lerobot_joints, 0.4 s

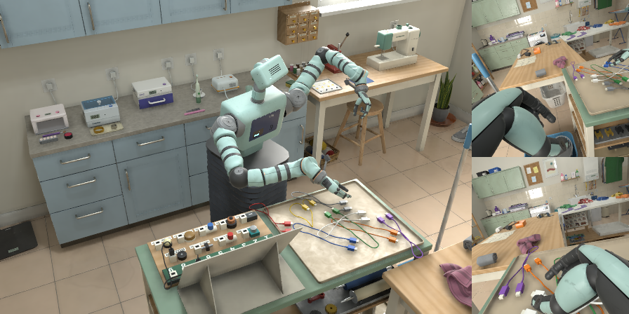R joints 76 44 -56 94 41 -67 149, 687 -46 119, 48 70 -53, 83 -56 0, 16, tips 13 19 104, 13 59 105, 5 37 62. L joints 59 130 -41 120 155 -49 31, 426 333 246, 0 -50 -87, -100 0 0, 15, tips 12 -20 104, 13 -59 105, 6 -36 62. Torso joints 184. Base. Camera 1600 -1358 1320, -66 52 -55, 63 77 -2
{"right_j1.pos": 76.1, "right_j2.pos": 43.8, "right_j3.pos": -55.6, "right_j4.pos": 94.3, "right_j5.pos": 41.0, "right_j6.pos": -66.9, "right_j7.pos": 148.9, "right_grip.pos": 20, "right_thumb_x.pos": 12.5, "right_thumb_y.pos": 19.3, "right_thumb_z.pos": 104.3, "right_index_x.pos": 13.0, "right_index_y.pos": 59.1, "right_index_z.pos": 105.1, "right_middle_x.pos": 5.4, "right_middle_y.pos": 36.8, "right_middle_z.pos": 62.0, "left_j1.pos": 58.8, "left_j2.pos": 130.5, "left_j3.pos": -40.7, "left_j4.pos": 120.0, "left_j5.pos": 155.1, "left_j6.pos": -48.8, "left_j7.pos": 30.9, "left_grip.pos": 19, "left_thumb_x.pos": 12.5, "left_thumb_y.pos": -19.9, "left_thumb_z.pos": 104.4, "left_index_x.pos": 13.0, "left_index_y.pos": -58.9, "left_index_z.pos": 105.0, "left_middle_x.pos": 5.5, "left_middle_y.pos": -36.1, "left_middle_z.pos": 61.9, "t1.pos": 183.8, "forward.pos": 0.0, "left.pos": 0.0, "turn_left.pos": 0.0}

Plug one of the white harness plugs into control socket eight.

{"right_j1.pos": 70.6, "right_j2.pos": 37.8, "right_j3.pos": -59.1, "right_j4.pos": 86.1, "right_j5.pos": 27.3, "right_j6.pos": -57.2, "right_j7.pos": 150.8, "right_grip.pos": 20, "right_thumb_x.pos": 12.4, "right_thumb_y.pos": 19.0, "right_thumb_z.pos": 104.3, "right_index_x.pos": 12.9, "right_index_y.pos": 59.4, "right_index_z.pos": 105.0, "right_middle_x.pos": 5.3, "right_middle_y.pos": 36.9, "right_middle_z.pos": 61.9, "left_j1.pos": 58.9, "left_j2.pos": 130.5, "left_j3.pos": -40.8, "left_j4.pos": 120.1, "left_j5.pos": 155.1, "left_j6.pos": -48.7, "left_j7.pos": 30.9, "left_grip.pos": 19, "left_thumb_x.pos": 12.5, "left_thumb_y.pos": -19.8, "left_thumb_z.pos": 104.4, "left_index_x.pos": 12.9, "left_index_y.pos": -58.7, "left_index_z.pos": 105.0, "left_middle_x.pos": 5.5, "left_middle_y.pos": -36.6, "left_middle_z.pos": 61.2, "t1.pos": 184.3, "forward.pos": 0.0, "left.pos": 0.3, "turn_left.pos": 0.0}
